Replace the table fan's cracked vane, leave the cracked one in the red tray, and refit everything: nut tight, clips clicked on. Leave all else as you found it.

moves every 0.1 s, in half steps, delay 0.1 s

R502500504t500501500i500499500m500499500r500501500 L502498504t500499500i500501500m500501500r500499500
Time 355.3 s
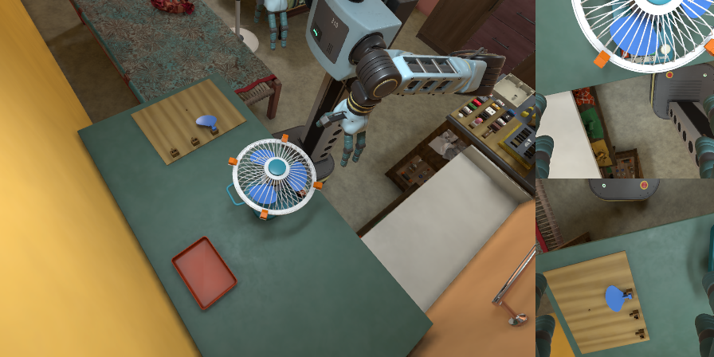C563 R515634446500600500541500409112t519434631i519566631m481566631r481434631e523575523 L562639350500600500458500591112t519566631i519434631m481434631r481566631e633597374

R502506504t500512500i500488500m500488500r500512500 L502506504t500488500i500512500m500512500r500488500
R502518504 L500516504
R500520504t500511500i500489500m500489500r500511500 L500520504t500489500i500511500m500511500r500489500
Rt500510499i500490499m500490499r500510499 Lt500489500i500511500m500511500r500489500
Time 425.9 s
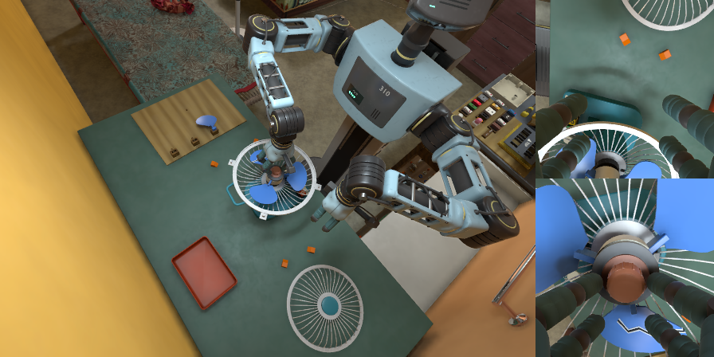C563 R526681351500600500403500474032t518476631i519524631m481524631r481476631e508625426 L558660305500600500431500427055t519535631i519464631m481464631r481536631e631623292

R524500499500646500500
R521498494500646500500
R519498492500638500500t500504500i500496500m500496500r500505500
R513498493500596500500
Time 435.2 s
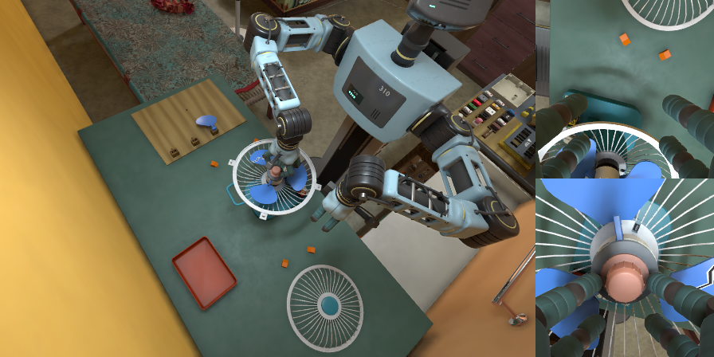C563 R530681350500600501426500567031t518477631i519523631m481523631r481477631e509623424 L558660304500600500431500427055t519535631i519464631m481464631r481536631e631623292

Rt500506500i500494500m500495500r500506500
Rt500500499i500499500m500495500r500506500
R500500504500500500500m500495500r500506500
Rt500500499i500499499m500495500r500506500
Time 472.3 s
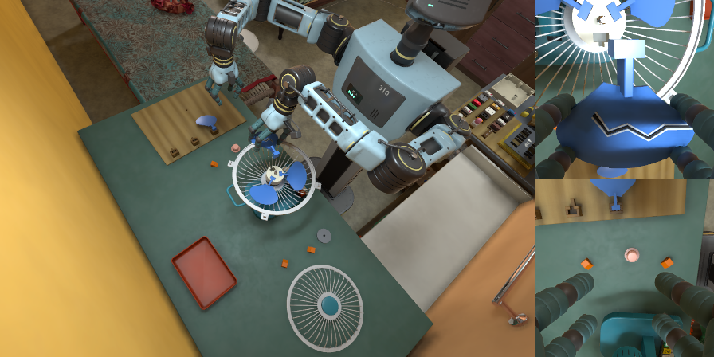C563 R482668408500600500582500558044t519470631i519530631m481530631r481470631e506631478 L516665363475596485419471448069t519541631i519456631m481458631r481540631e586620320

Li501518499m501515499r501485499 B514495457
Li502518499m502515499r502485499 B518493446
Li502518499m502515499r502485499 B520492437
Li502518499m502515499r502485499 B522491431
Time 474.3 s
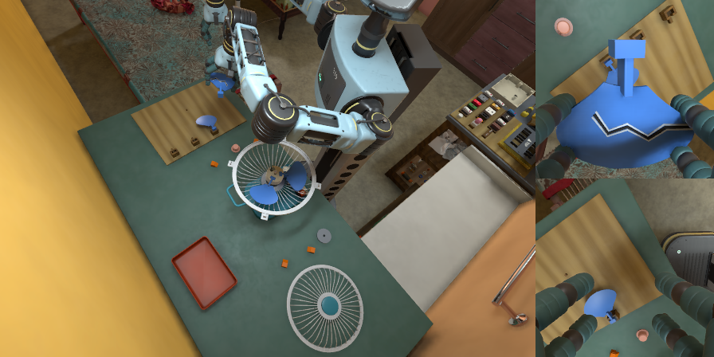C563 R470668475500600500599500511044t519470631i519530631m481530631r481470631e526631524 L478665419471596499404471494070t519542631i519456631m481458631r481540631e518620347

Li502518499m502515499r502485499
Li502518499m502515499r502485499
Li502518499m502515499r502485499
Li502518499m502515499r502485499
L503498490500498500500i502518499m502515499r502485499
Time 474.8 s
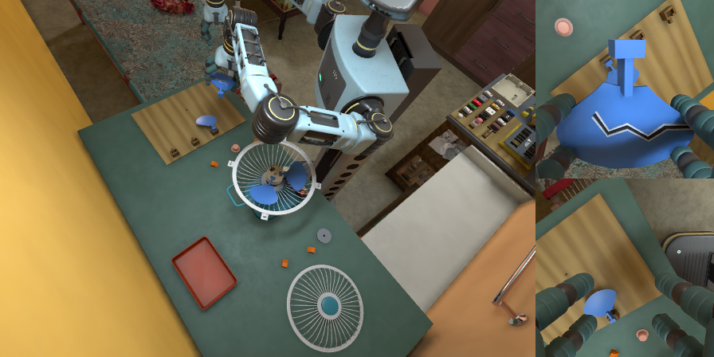C563 R470668475500600500599500511044t519470631i519530631m481530631r481470631e526631524 L478665419471596499404471494070t519542631i519456631m481458631r481540631e518620347

L505498471502492500500i502518499m502515499r502485499
L506500445504484500500i502518499m502515499r502485499
L507500415506476499500i503518499m502515499r502485499
L508500390506468497500i503518499m503515499r503485499
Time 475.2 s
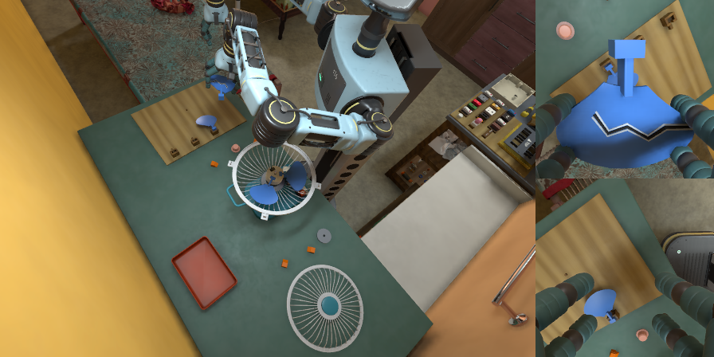C563 R470668475500600500599500511044t519470631i519530631m481530631r481470631e526631524 L478665415471596499405471490070t519542631i519456631m481458631r481540631e518620343

L510500374508462497500i503518499m503515499r503485499
L510500368508460497500i503518499m503515499r503485499e539506397
L511500366508460497500i503518499m503515499r503485499
L511498364506460497500i503518499m503515499r503485499
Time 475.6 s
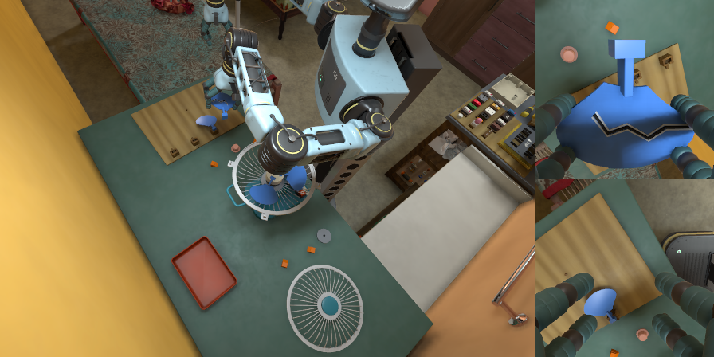C563 R470668474500600500599500511044t519470631i519530631m481530631r481470631e526631524 L480665395472596498409473469070t519542631i519456631m481458631r481540631e523622326

L511498364506460497500i503518499m503515499r503485499
L509500364506460497500i503518499m503515499r503485499
L509500364508460497500i503518499m503515499r503485499
L509500364508458497500i503518499m503515499r503485499e575514427
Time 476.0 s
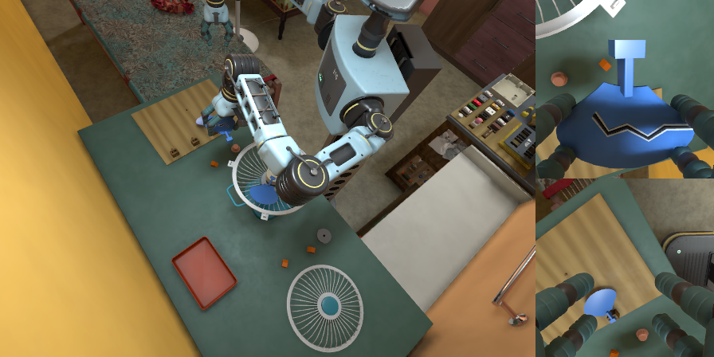C563 R470668474500600500599500511044t519470631i519530631m481530631r481470631e526631524 L482666371474596496419476447070t519542631i519456631m481458631r481540631e534624308

L509500364506458497500i503518499m503515499r503485499e577510435
L511500364506460497500i503518499m503515499r503485499e578510443
L511500364506460497500i503518499m503515499r503485499e575514452
L509500364508460497500i503518499m503515499r503485499e570514460
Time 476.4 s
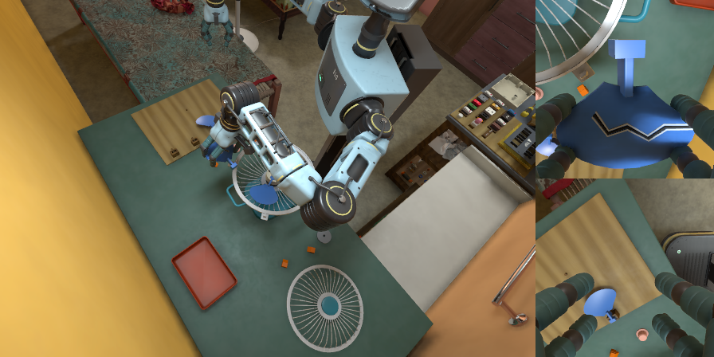C563 R470668474500600500599500511044t519470631i519530631m481530631r481470631e526631524 L483666347477597495434480427070t519542631i519456631m481458631r481540631e548627296

L509500366508458497500i503518499m503515499r503485499e567514467
L509500366506458497500i503518499m503515499r503485499e561510473
L509502366506460497500i503518499m503515499r503485499
L510508368506458497500i503518499m503515499r503485499
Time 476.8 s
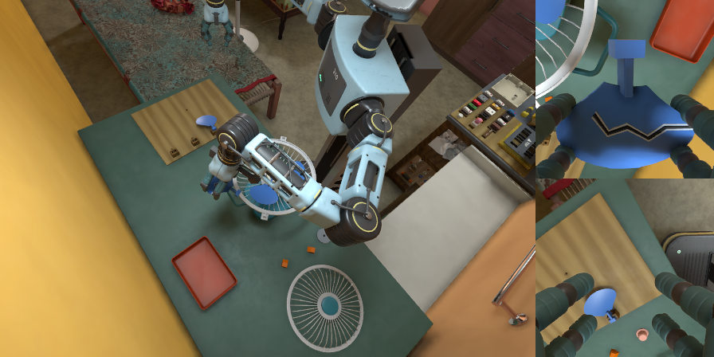C563 R470667474500600500599500511044t519470631i519530631m481530631r481470631e526631524 L485666324480598495454486412070t519542631i519456631m481458631r481540631e561629290

L510524370506456497500i503518499m503515499r503485499
L509546382506452497500i503518499m503515499r503485499
L507572399506450499500i503518499m503515499r503485499
L505596421506452499500i503518499m503515499r503485499
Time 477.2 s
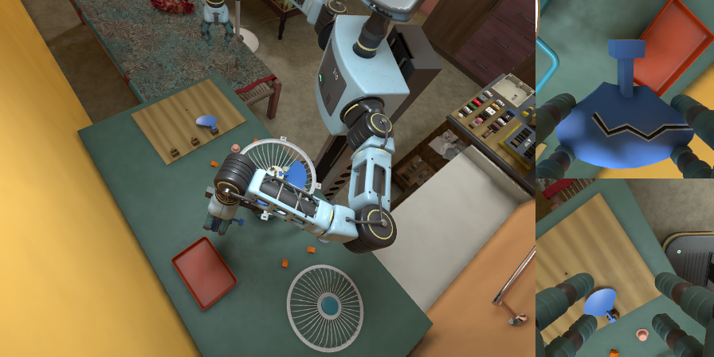C563 R470667474500600500599500511044t519470631i519530631m481530631r481470631e526631524 L487670301483598494478491403070t519542631i519456631m481458631r481540631e569632287

L504614443504454500500i503518499m503515499r503485499
L504624461502456500500t499491500i503518499m503515499r503485499
L503628472502458500500i503518499m503515499r503485499
L503628475504460500500i503518499m503515499r503485499
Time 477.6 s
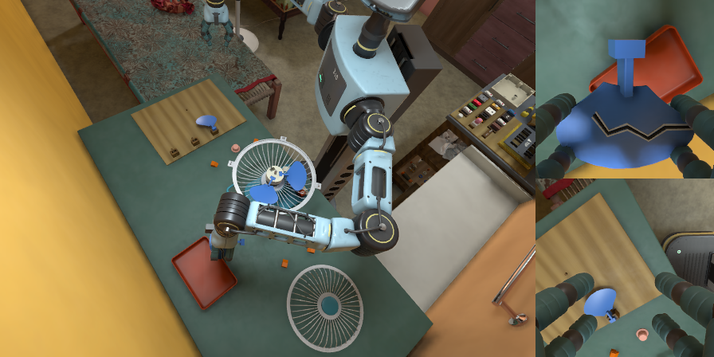C563 R470667474500600500599500511044t519470631i519530631m481530631r481470631e526631524 L488689289486599493507494400070t519542631i519456631m481458631r481540631e572636286

L504626477504462500500i503518499m503515499r503485499
L504612481502466500500i503518499m503515499r503485499e478516504
L503588488502472502500i503518499m503515499r503485499
L501556492500482502500i503518499m503515499r503485499
